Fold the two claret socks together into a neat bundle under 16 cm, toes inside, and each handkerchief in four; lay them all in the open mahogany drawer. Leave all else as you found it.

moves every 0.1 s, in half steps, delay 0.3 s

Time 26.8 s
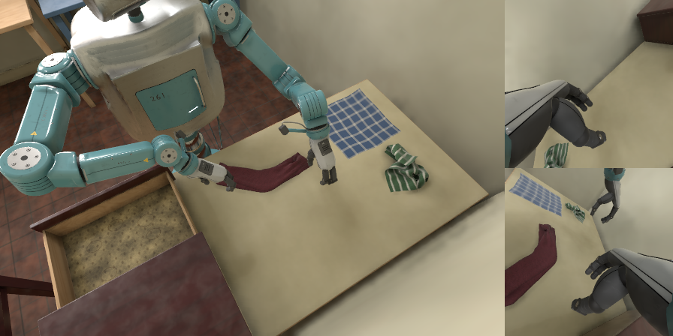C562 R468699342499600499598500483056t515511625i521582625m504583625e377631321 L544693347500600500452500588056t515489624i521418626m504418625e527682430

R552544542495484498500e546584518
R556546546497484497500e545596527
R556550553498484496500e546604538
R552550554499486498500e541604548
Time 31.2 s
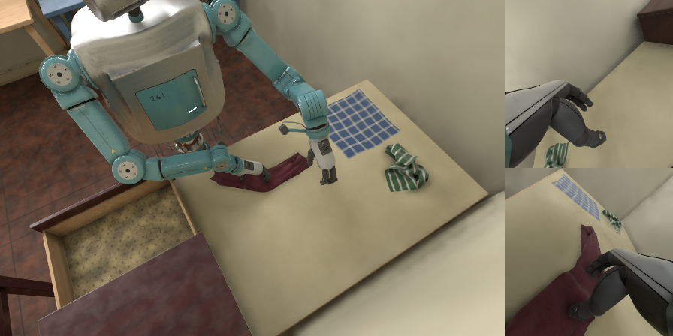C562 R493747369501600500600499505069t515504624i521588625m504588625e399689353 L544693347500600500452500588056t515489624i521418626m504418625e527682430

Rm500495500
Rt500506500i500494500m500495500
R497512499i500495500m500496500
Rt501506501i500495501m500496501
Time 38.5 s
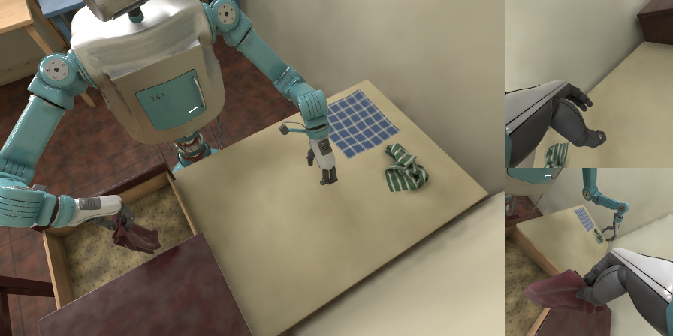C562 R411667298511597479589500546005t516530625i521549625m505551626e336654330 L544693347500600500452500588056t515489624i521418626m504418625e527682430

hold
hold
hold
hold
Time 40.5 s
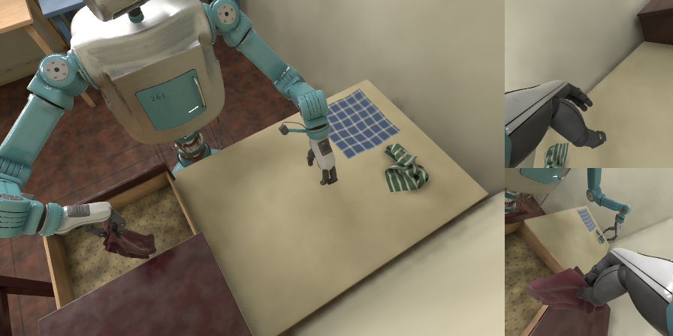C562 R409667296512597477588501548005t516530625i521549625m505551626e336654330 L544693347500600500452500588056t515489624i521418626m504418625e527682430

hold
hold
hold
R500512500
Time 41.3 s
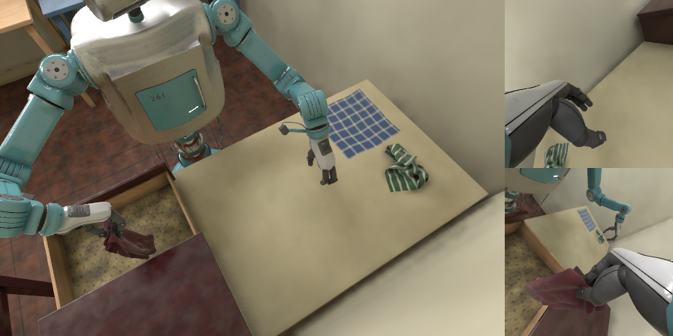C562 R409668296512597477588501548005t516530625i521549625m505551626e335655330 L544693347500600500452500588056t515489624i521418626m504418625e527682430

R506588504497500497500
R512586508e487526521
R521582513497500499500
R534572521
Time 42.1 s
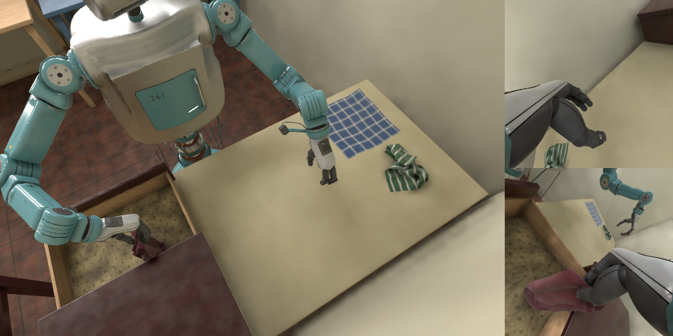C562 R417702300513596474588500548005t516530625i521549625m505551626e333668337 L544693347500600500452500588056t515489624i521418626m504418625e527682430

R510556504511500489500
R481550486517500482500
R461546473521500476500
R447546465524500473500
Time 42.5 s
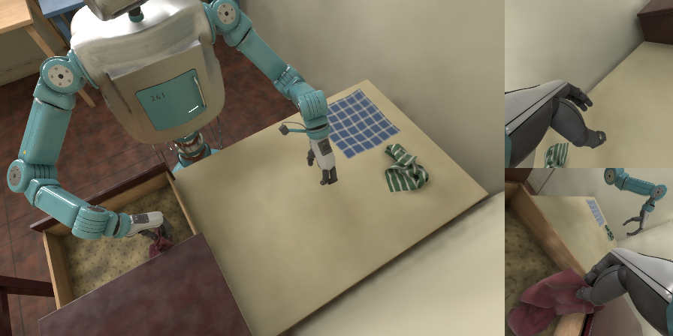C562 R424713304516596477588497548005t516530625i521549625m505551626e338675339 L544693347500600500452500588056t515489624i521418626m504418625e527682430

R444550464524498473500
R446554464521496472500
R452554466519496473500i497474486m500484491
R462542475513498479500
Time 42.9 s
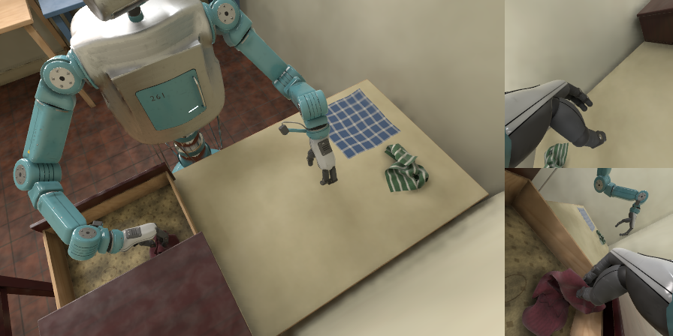C562 R416724299533594492585474545005t516531625i521550626m505552627e337679343 L544693347500600500452500588056t515489624i521418626m504418625e527682430

R474526485508498488500
R488514492
R497506497502500499500
hold
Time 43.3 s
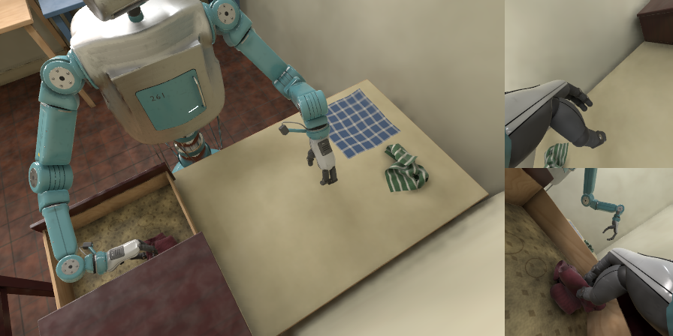C562 R408733294549587504578454543004t516532625i521550626m505552627e346682341 L544693347500600500452500588056t515489624i521418626m504418625e527682430

hold
hold
Rt504539483i497475487m500484491 Lt500497500i500502499m500503500
Rt502525491i499488495m499496496 Li500501500m500501500
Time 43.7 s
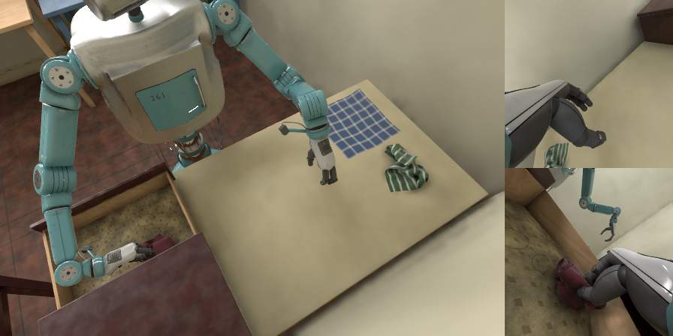C562 R407734293550586505577452542004t516532625i521550626m506552627e347681340 L544693347500600500452500588056t515489624i521418626m504418625e527682430

Rt500496500i500515502m499512499 Lt500492500i500505500m500502500
R497498499t499475500i500532500m501533500 Lt500499500i500501500
Rt499471500i499531499m501528499 Lt500494500i500505500m500503500
R500500500t499476499i499522498 Lt500501500i500501500m500502500
Rt500491499i499511498m500509498
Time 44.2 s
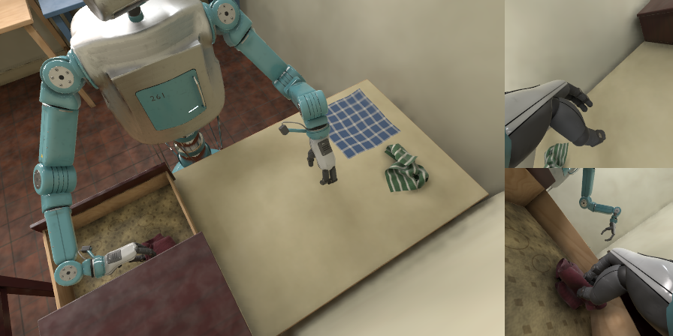C562 R407734293550586505577453542012t516531625i522558627m504560626e347681340 L544693347500600500452500588049t515484624i521421625m504419625e527682430

Rt500499499i500504499 Li500499500
hold
Rt500501500
hold
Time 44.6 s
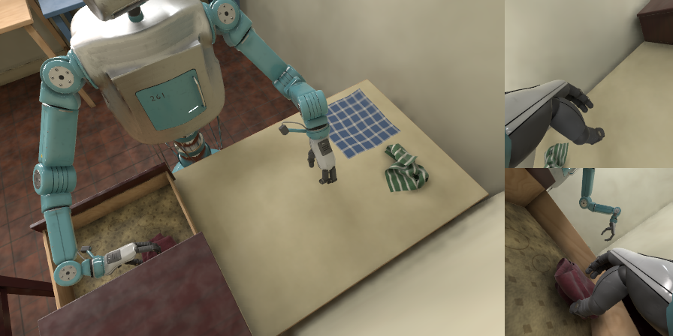C562 R407734293550586505577452542066t515505624i521587625m504586626e347681340 L544693347500600500452500588047t515484624i521423625m504422625e527682430

R499498498
R497498499
R495498498
R492498497500498500500
R484496493
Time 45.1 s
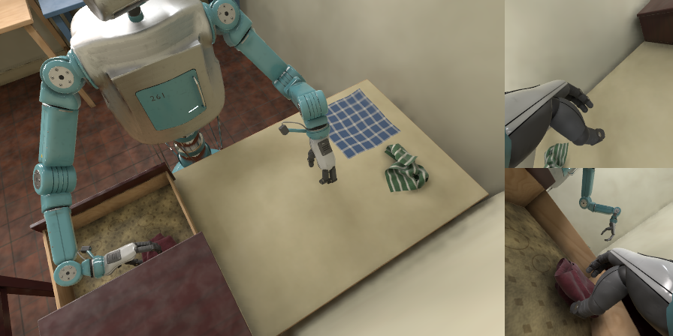C562 R406734293550586505577452542066t515506624i521587625m504588625e347681340 L544693347500600500452500588048t515484624i521422625m504422625e527682430

R477492492498500501500
R468482489498502505500
R467472492496502510500
R474456495492502518500
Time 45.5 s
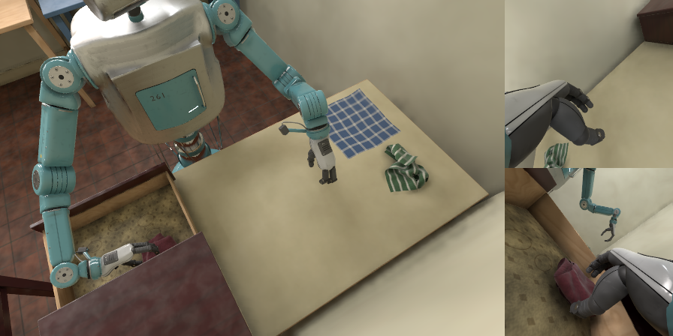C562 R403733292550586505577453543066t515506624i521587625m504588625e346680339 L544693347500600500452500588048t515484624i521422625m504422625e527682430

R486442502489504526500
R492430507486506529500e431458506
R496428510487506531500
R498430512487508531500
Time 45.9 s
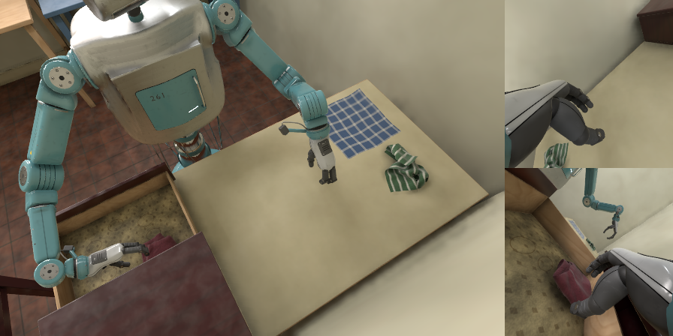C562 R397722291536593498585469543066t515506624i521587625m504588625e336676341 L544693347499600500452500588048t515484624i521422625m504422625e527682430

R502432510488510529500 L497500499
R506444510492514523500 L492500497
R510458509495520515500 L484500493
R513474512500528506500 L478500489500502500500
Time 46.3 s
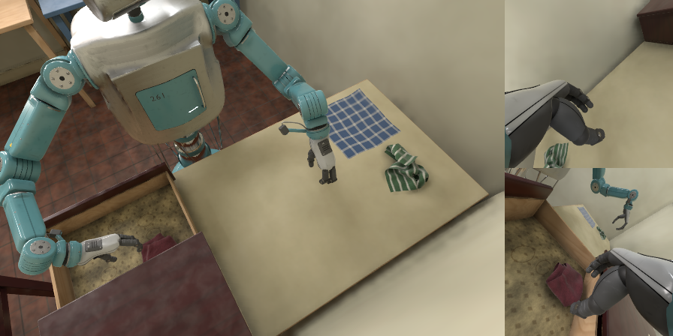C562 R396708293513598487592493539066t515506624i521587625m504588625e326666341 L544693347500600500452500588048t515484624i521422625m504422625e527682430

R518484512504534500500 L473500487
R521488513506536498500 L472500485500502500500
R521488513506536498500 L472498485500502500500
R520490511504536498500 L471498486500502500500
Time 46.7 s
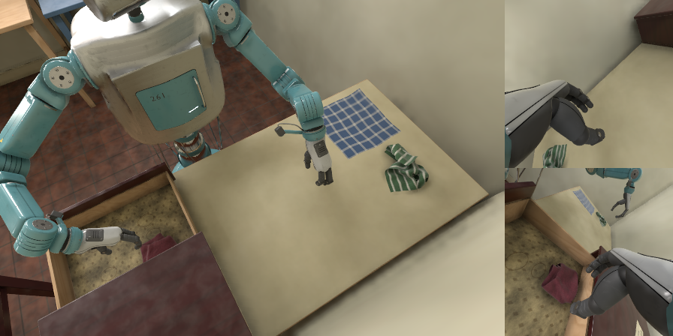C562 R398703294506599486598497522066t515506624i521587625m504588625e322662342 L540693345500600500453500588048t515484624i521422625m504422625e526683428

R520490511504536498500 L471500486500502500500
R520490511506536498500 L471500486500502500500
R521490513506538498500 L471500486500504500500
R521490513506538500500 L470500484
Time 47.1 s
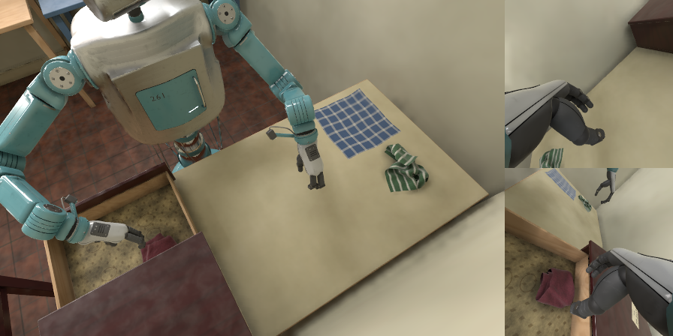C562 R403701297503599487600496495066t515506624i521587625m504588625e320661343 L534693342500600500454500589048t515484624i521422625m504422625e524683425

R520490511506536500500 L472498485
R520488511504536498500 L472500485500502500500
R521488513504536498500 L471500486
R521490513506536498500 L471500488500502500500
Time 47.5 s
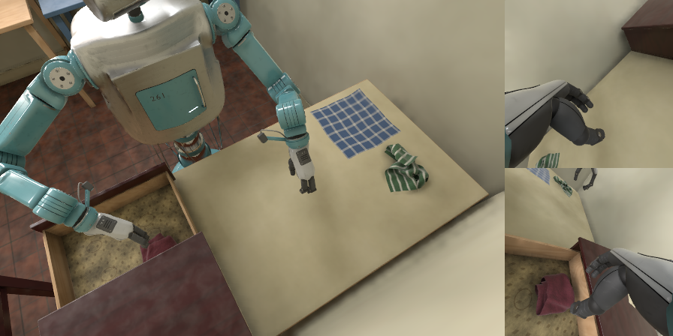C562 R407698300501600491595497468066t515506624i521587625m504588625e320661343 L528693339500600500455500589048t515484624i521422625m504422625e521683421

R520490511506538498500 L471500486
R520490511504538498500 L472500485500502500500
R520490511504536500500 L472498485
R521490513504536500500 L471498486500504500500
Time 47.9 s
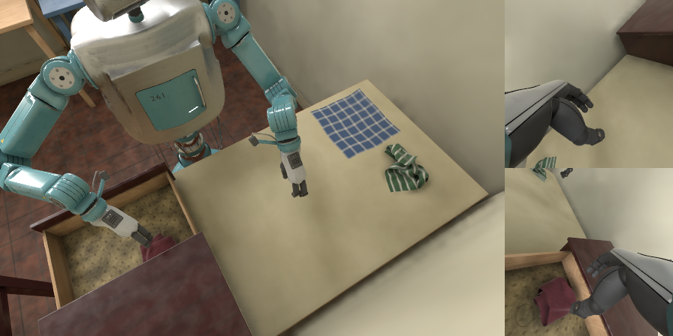C562 R412696303500600494581497441066t515506624i521587625m504588625e324664342 L520693335500600500457500590048t515484624i521422625m504422625e519684418

R521488513504536498500 L471500486
R518488512504536498500 L473500487
R517490510504532498500 L476500488498502501500
R514494507504524498500 L481500490
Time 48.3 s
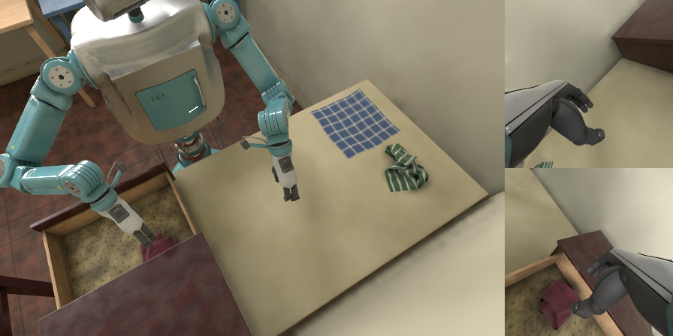C562 R415694305499600497565498424066t515506624i521587625m504588625e332669339 L515692333500600500459500591048t515484624i521422625m504422625e516684415

R509496505502514499500e518500491 L487500495
R503498503500506500500
R500500500500502500500
hold
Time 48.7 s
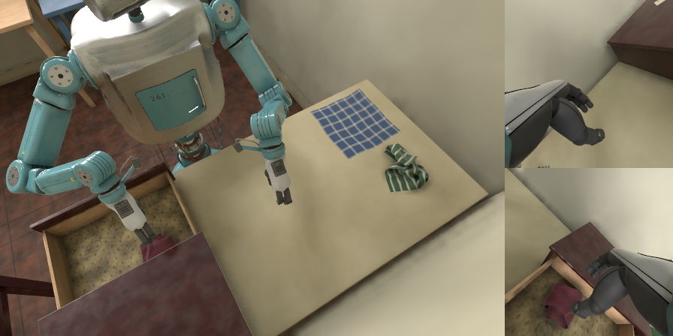C562 R418692307500600500549500413066t515506624i521587625m504588625e338671336 L511692331500600500459500591048t515484624i521422625m504422625e514684413

hold
B500503502
B501511509
B501522518
B501534528
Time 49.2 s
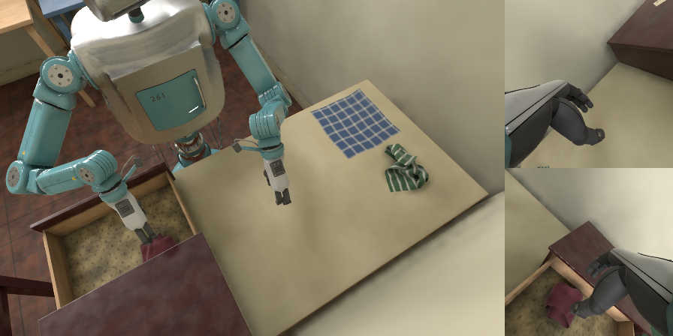C562 R418692307500600500549500413066t515506624i521587625m504588625e339671336 L511692331500600500459500591048t515484624i521422625m504422625e514684413

L505500502500500500500 B502544536
B502552542
B501558547
B501563551
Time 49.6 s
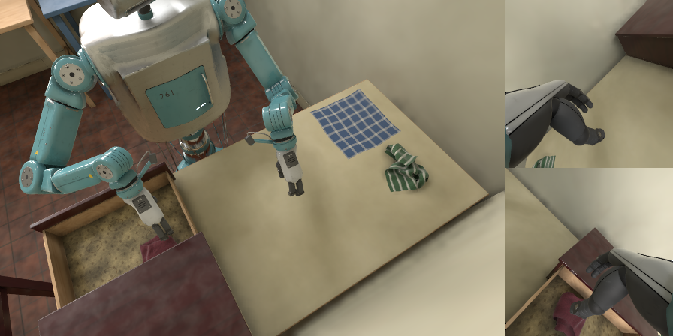C562 R441692314500600500556500417066t515506624i521587625m504588625e359671337 L531692345500600500452500588048t515484624i521422625m504422625e528684427

B501565553
B501564552
B501561550
B501556546
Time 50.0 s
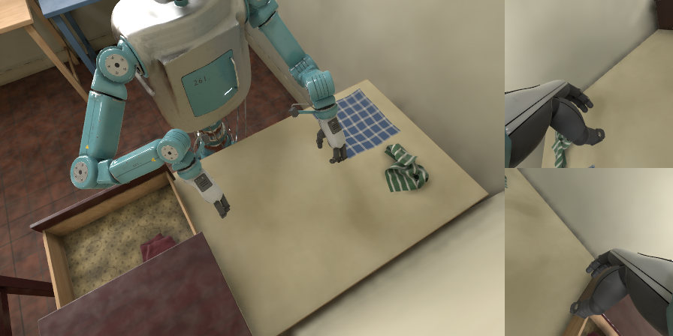C562 R478692330500600500566500425066t515506624i521587625m504588625e399671343 L563692373500600500441500581048t515484624i521422625m504422625e552684458

B501549541
B501540534
B501530525
B501519516
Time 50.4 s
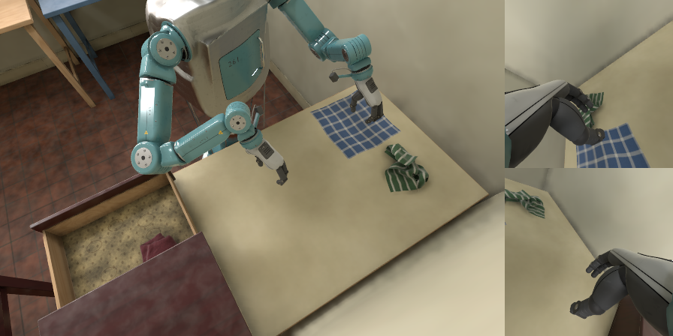C562 R516692354500600500577500436066t515506624i521587625m504588625e434671354 L594692409500600499430500571048t515484624i521422625m504422625e569684490

B501508507
hold
hold
hold
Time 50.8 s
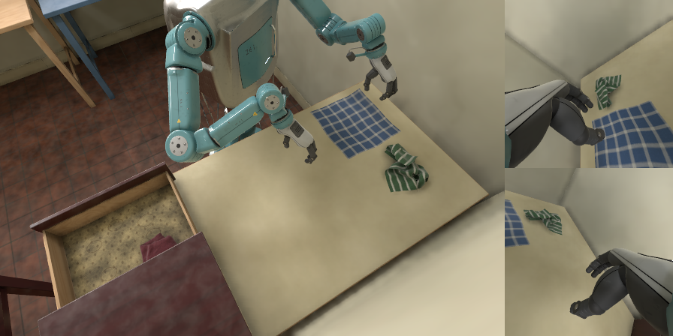C562 R532692367500600499581500441066t515506624i521587625m504588625e448671359 L606692427500600499425500566048t515484624i521422625m504422625e574684503

hold
hold
hold
hold
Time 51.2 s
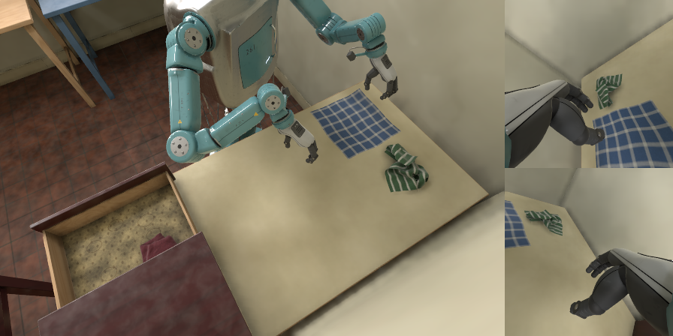C562 R532692366500600500581500441066t515506624i521587625m504588625e447671359 L606692426500600500425500566048t515484624i521422625m504422625e574684502

R509504511500502500500t500505500i500494500m500495500 L504506505500502500500
R521512524500506500500 L511512511500504500500
R537522543500510500500t500505500i500494500m500495500 L520522518500508500500
R550530559500514500500t500505500i500495500m500495500 L527530524500512500500
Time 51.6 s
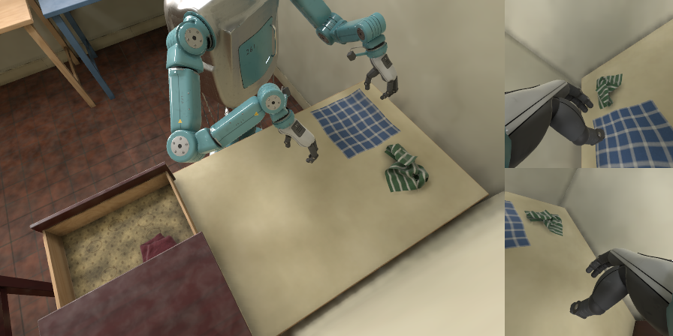C562 R532692366500600500581500441066t515506624i521587625m504588625e448672359 L606692426500600500425500566048t515484624i521422625m504422625e574684503

R559534571500516500500t500504500i500497500m500495500 L534536530500514500500
R565536575500518500500m500499500 L534538531500514500500
R565538575500518500500t501511499i500493499m500497499 L534538531500514500500
R563538576500518500500t500501500i500499500m500499500 L534538531500514500500
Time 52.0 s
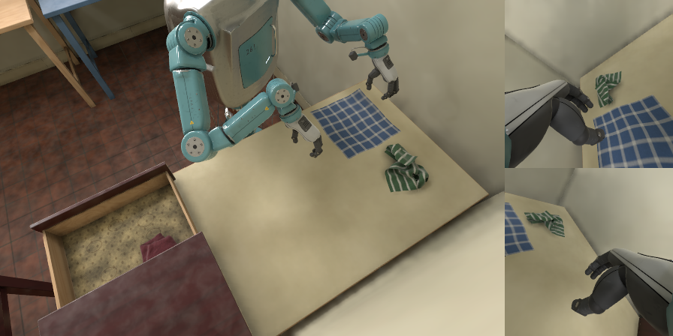C562 R541698376500600500576500435052t515513624i521579625m504581625e463679365 L610697431500600500430500571048t515484624i521422625m504422625e575686509

R563538576500518500500t500508500i500495500m500496500e578516563 L534538531500514500500
R566538577500516500500t500496501i500503501m500500501e575510567 L534538531500514500500
R565540575499516498500t500497500m500501500e568510572 L534540531500514500500
R560544573499516498500e561510575 L534544530500512500500
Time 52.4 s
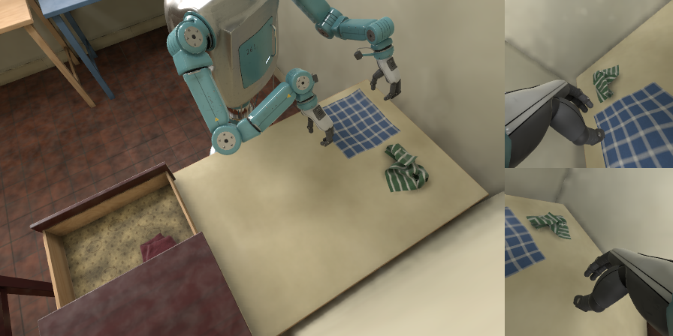C562 R554706392500600500566500425043t515518624i521576625m504578625e481684378 L618706437500600500437500578048t515484624i521422625m504422625e575686517

R556554568499516498500e549508573 L530554527500512500500
R551564561500514500500t500499500e541504570 L527564524500512500500
R545570553500512500500e539492553 L524570523500510500500
R538570545502510499500e538480536 L521570520500508500500
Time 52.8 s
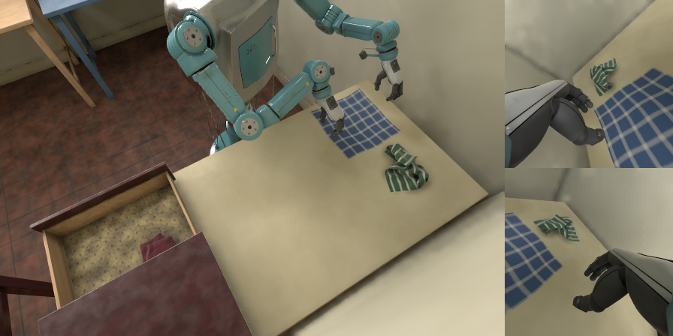C562 R570716410500600500555500416047t515516624i521578626m504579625e495686394 L626716444500600500446500584048t515484624i521422625m504422625e575687522

R528554532501508497500e531476522 L516554513500506500500
R516534519e521482515 L509534507
R508516510500502500500e511490506 L503516503
Re505496502
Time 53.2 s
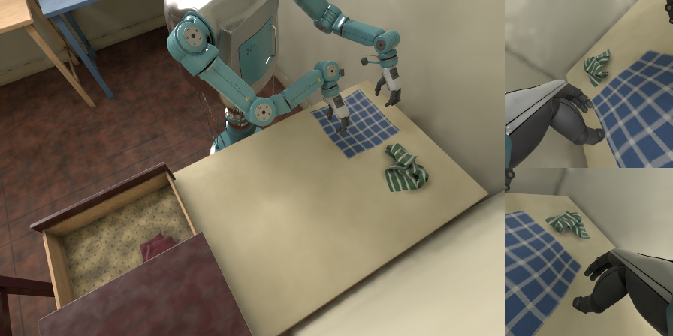C562 R577729419499600500549500413048t515515624i521578626m504579625e503683403 L630729448500600500452499587048t515484624i521422625m504422625e574688524

hold
hold
R498514501502500499500e500498496 L500514500
R500530500e502494495 L500530500500502500500
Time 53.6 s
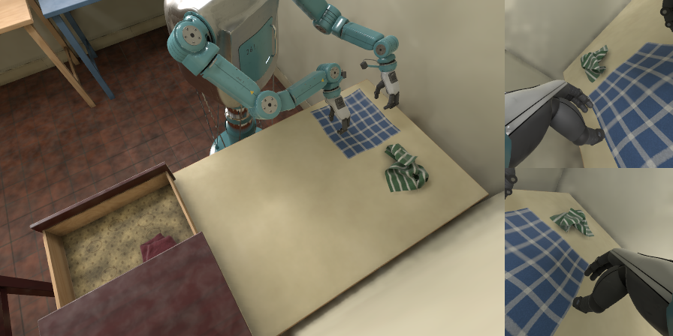C562 R579732420500600499547500412048t515515624i521578626m504579625e505681404 L631732449500600500452500588048t515484624i521422625m504422625e574688524

R499550498e504494498 L499550498
R500562500e503500507 L500562500
R498558501e499508513 L498558501
R500544500 L500542500
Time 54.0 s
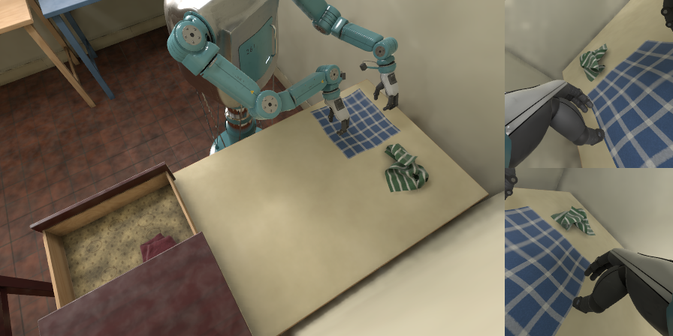C562 R579737421500600500547500412048t515515624i521578626m504579625e505681404 L631736449500600500453500588048t515484624i521422625m504422625e573689523

R500526500 L500526500
R500514500 L500514500
R498510501i500501500 L500508500
L500508500500500500500
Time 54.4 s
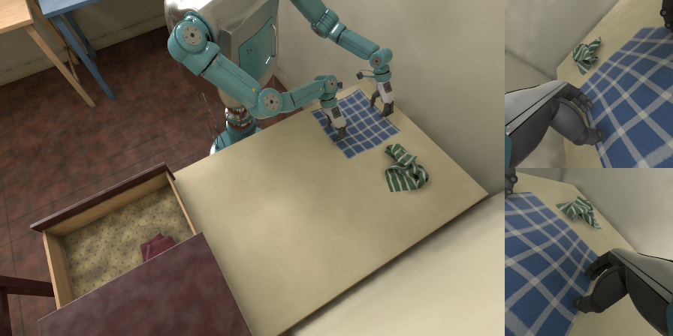C562 R579748420500600500547500412048t515515624i521578626m504579625e505682407 L631747449500600500453500588048t515484624i521422625m504422625e571691520

Li500499500
hold
Rt500503500i500497500m500497500 Lt500497500i500502500m500502500
Rt500505500i500495500m500495500 Lt500495500i500504500m500504500
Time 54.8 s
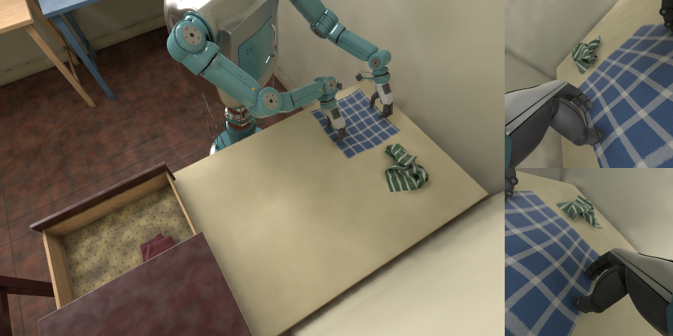C562 R579748421501600500547500412047t515516624i521578625m504579625e505682407 L631748448501600499453501588047t515485624i521423625m504422625e571691520

L500510500
R498508501i500495500m500495500 Li500504500m500504500
Rt501504500i500495500m500496500 L499510503t500496500i500504500m500504500
Rt501504500i500495500m500496500 Li500504500m500504500
Rt501504500i500495500m500496500 L499512503t500496500i500504500m500504500
